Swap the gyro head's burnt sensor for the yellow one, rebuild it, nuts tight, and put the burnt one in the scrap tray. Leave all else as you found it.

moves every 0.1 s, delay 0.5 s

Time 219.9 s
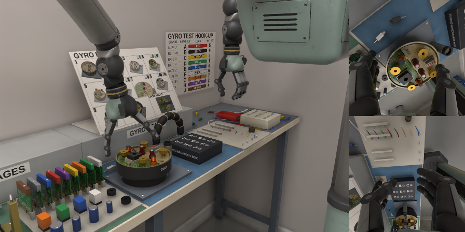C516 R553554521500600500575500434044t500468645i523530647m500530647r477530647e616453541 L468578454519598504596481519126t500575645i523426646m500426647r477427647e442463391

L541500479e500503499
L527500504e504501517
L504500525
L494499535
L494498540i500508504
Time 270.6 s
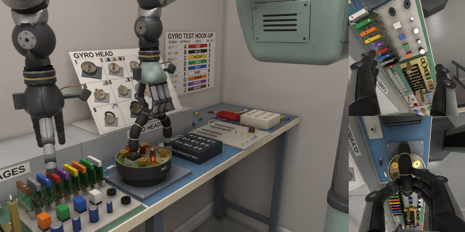C516 R483554453500600500574500433020t500480644i523518646m500518646r477518646e528452504 L434560395500600500536500407126t500575645i523427647m500426647r477426647e446458329

R499499500
R500499499
R501499498
R503499498
R504499498
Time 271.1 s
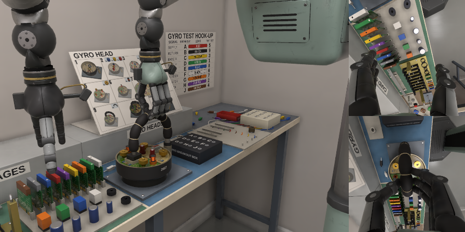C516 R483554454500600500574500433020t500480644i523518646m500518646r477518646e528453504 L434560395500600500536500407126t500575645i523427647m500426647r477426647e446458329

R504499500
R503499502
R502499503
R501499503
hold
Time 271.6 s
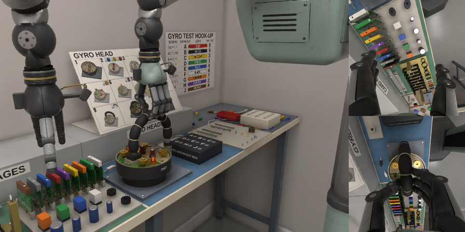C516 R483555453500600500574500433020t500480644i523518646m500518646r477518646e528453504 L434560395500600500536500407126t500575645i523427647m500426647r477426647e446458329

R500499500
Rt500528487i500483493r500483493
R501499499
hold
hold
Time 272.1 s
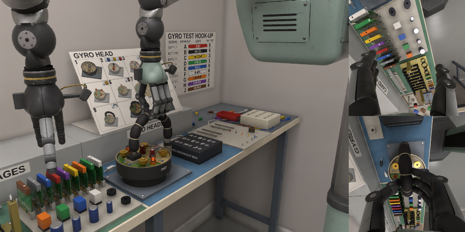C516 R483554454500600500574500433020t500480644i523518646m500518646r477517646e528453504 L434560395500600500536500407126t500575645i523427647m500426647r477426647e446458329

hold
R502502500
R502504500
R502505501
R502507501
hold
Rt500530485i500485494m500484494r500485494
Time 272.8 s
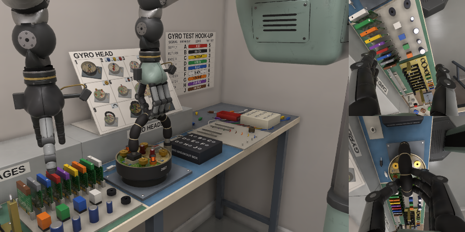C516 R483554454500600500574500433020t500480644i523517646m500518646r477517646e528453504 L434560395500600500536500407126t500575645i523427647m500426647r477426647e446458329

R502504501
R502501501
R502499500
R502497500
R502497500
